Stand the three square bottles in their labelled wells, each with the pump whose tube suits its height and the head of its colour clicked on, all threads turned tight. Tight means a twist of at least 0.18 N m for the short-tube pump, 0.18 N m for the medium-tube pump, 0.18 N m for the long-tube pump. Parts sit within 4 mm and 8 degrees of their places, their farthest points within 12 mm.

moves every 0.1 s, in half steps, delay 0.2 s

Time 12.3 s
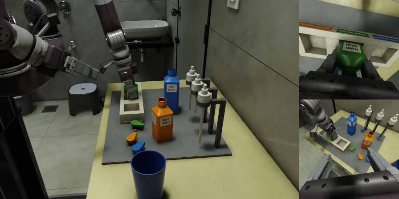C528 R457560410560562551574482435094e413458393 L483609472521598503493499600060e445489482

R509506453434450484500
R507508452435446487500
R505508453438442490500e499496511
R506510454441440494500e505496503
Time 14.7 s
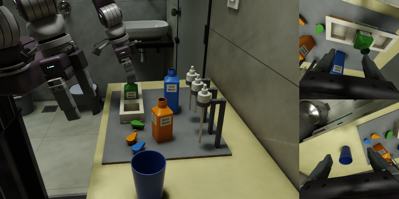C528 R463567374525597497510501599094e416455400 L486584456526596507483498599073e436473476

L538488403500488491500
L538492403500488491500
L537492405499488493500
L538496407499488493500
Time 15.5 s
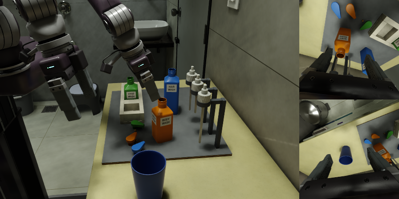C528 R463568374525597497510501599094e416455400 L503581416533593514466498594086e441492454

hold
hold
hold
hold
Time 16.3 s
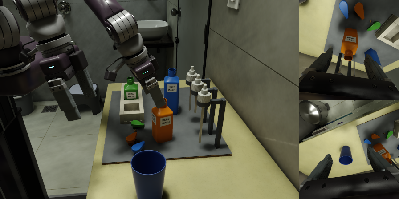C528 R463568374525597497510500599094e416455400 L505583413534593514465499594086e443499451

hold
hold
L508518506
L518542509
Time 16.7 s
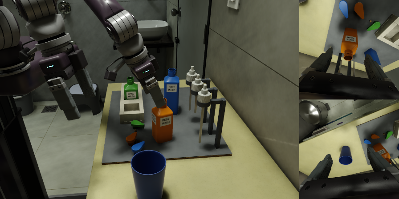C528 R463567375525597497510500599094e416454400 L505583413534593514465499594086e443499451

L523558511501498498500
L525562512
L522556510
L515544510
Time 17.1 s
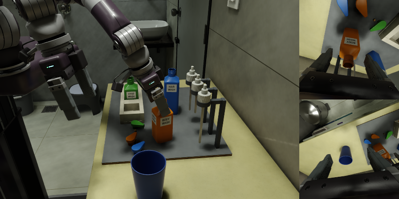C528 R463567375525597497510500599094e416454400 L510593415534593515464498593086e446506450

L510530507
L505518504
L501508503
hold
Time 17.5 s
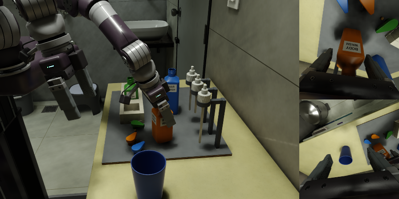C528 R463567375525597497510500599094e415454400 L513603416534593515464499593086e449516450

hold
L496498503498500499469
hold
hold
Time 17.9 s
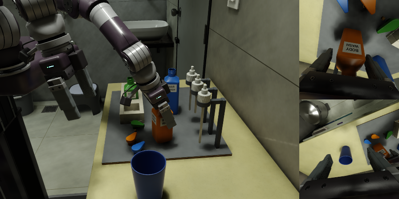C528 R463567375525597497510500599094e416454400 L513603416535593514464499593086e450517450

hold
L497492501
L496470503500500500493
L494446508500502500500
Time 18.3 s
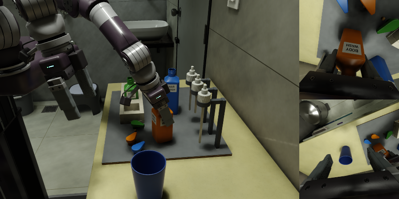C528 R463567375525597497510500599094e416454400 L513603416535593514464500593060e450516451

L483436523500508500500
L468436540502512501500
L452448559502514501500
L440462574502516501500
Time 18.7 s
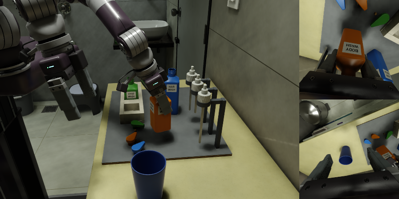C528 R463567375524597497510500599094e416454400 L510591420536593512469500595060e446500454

L437476581502516501500
L436484583502516501500
L436492583502518501500
L439498577501516503500
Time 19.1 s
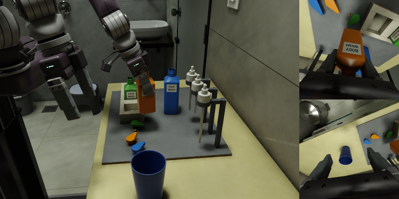C528 R463567375525597497510500599094e416454400 L497585437538592507482500598060e438482465

L452508559501510503500
L468516538502506501500
L484514519502504501500
hold
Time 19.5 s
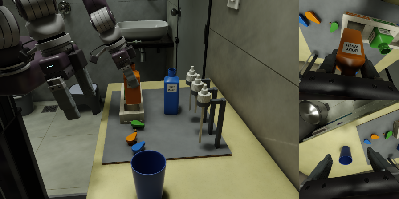C528 R462567375525597497510500599094e416454400 L487586449537593504491500600060e434476472

hold
hold
L498522504
L498544504
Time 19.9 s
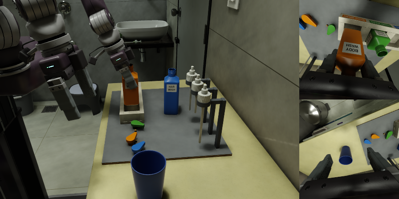C528 R463567374525597497510500599094e416454400 L486587450537593504492499600060e433477473

L499552502
L497548501
L497534501
L497518501
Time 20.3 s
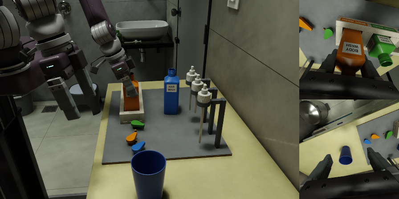C528 R463567375525597497510500599094e416454400 L486598450537593504492499600060e436485471

L496508503
hold
hold
hold
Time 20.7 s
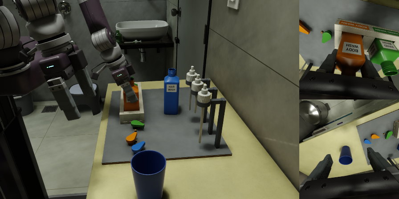C528 R462567375525597497510500599094e416454400 L486601450537593504492499600060e436488470

R506484516 L499498502500500500513
R517472535 L499494502
R532476558499500497500 L492470503
R546486580501500494500 L483440503
R552496591501498494500 L475416510499500502500
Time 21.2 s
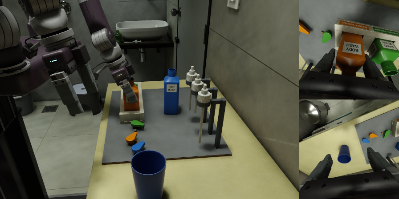C528 R464564378524597497510501599094e414453402 L486600450537593504492499600073e436487470

R551504593503498495500 L469404523499500506500
R553506594503498493500 L465406541499498506500
R554506595502498492492 L464418562499496506500
R554508597501498494500 L461438581500498509500
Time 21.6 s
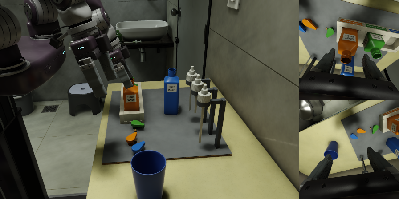C528 R475564395528596496510501599094e418453407 L481583452536593503492500600073e429473475

R553510598501500494500 L461454595500498509500
R552510596502500492500 L464472603500496509500
R551510593503498493500 L467484606501496507500
R552510591503498495500 L468492609501498507500
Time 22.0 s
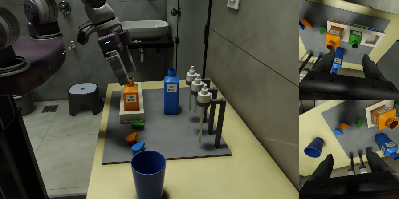C528 R489566418533594495510501599086e429457416 L473568471530595502490501600073e417458492

R553510589501498494500 L470498610501498507500
R553510589502498492500 L470500610501496507500
R553512589 L469500611501496507500
R553512585501498494500 L470500610503496508500
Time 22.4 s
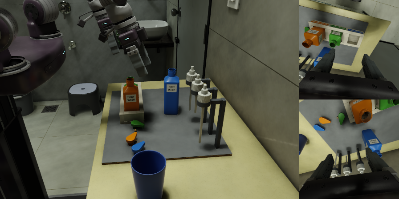C528 R501568438537593496509501600086e437464425 L466567494526597502488501599073e413454502

R549516579501498494500 L469500611503496508500
R538520556 L467498611501498507500
R527520533502500496500 L467500611501498507500
R512512512502500496500 L466500608503496508500
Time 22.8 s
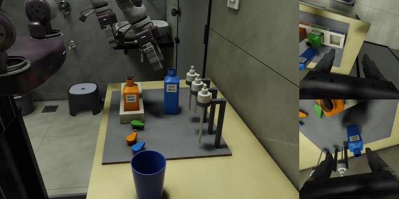C528 R512572455540592496508501600086e445472435 L460568518520598502486501599073e411452510

R502504501 L468500600503496508500
L474500578
R499498497 L482500556502498505500
L490500531
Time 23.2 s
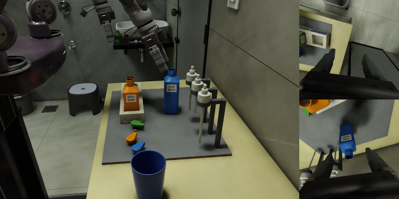C528 R514574458541591496508500600086e446474436 L453568540516599501484502599073e411454518

L494498508504498502500
hold
hold
hold
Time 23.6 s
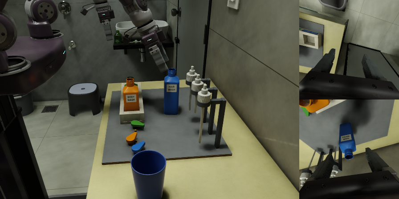C528 R515574459541591497508500600086e447474436 L452568546514599502483501599073e412454519

hold
R499498497 L499500497
R498498495
hold
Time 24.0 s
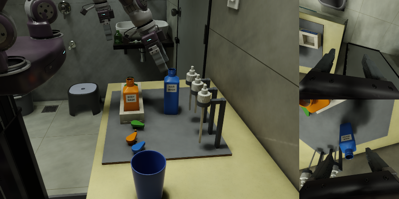C528 R515574458541591497508500600086e447474436 L452568545514599502483500599073e412454519

hold
L497498496
hold
R504510497
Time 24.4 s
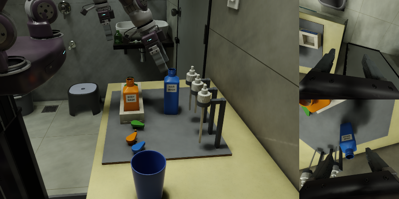C528 R515574458541591497508500600086e446474436 L452568545513599502483500599073e412454519

R513532495
R523552493
R528562493498500499500
R527562495
